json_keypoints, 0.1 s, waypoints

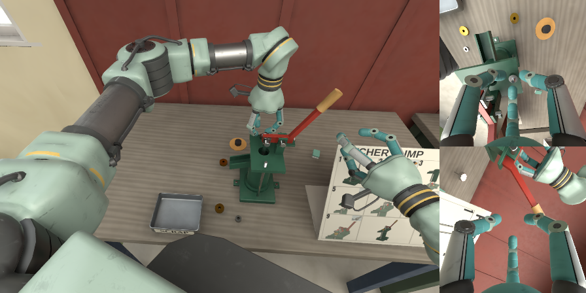R 531 -89 315, 77 63 -12, 9 7 99, 46, tips 0 -31 147, 27 16 147, -27 16 147. L 579 132 223, -1 0 -100, 76 64 -1, 27, tips 0 22 146, 18 -10 146, -19 -11 146. Base. Head 26 48. Camera 98 33 674, 60 29 -75, 44 -90 0
{"right": {"points": [439.3, -164.5, 328.4, 528.5, -91.3, 281.8, 534.4, -86.5, 347.4], "thumb": [0.0, -31.1, 146.6], "index": [26.8, 15.5, 146.9], "middle": [-26.9, 15.5, 146.5]}, "left": {"points": [580.3, 131.3, 343.3, 597.2, 146.8, 223.2, 561.3, 116.5, 223.4], "thumb": [0.0, 21.7, 146.1], "index": [18.4, -10.4, 145.6], "middle": [-18.8, -10.9, 145.7]}, "base": [0.0, 0.0, 0.000], "head": [0.454, 0.837]}

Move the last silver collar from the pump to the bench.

{"right": {"points": [438.7, -163.9, 329.9, 527.8, -91.5, 282.0, 534.5, -86.4, 347.6], "thumb": [0.0, -31.2, 146.6], "index": [26.2, 14.8, 146.8], "middle": [-27.2, 15.2, 146.5]}, "left": {"points": [582.8, 119.8, 323.1, 598.7, 133.6, 203.0, 566.3, 106.3, 203.1], "thumb": [0.0, 18.7, 146.1], "index": [16.4, -9.4, 146.5], "middle": [-16.8, -9.9, 146.7]}, "base": [0.2, 0.2, 0.000], "head": [0.460, 0.836]}
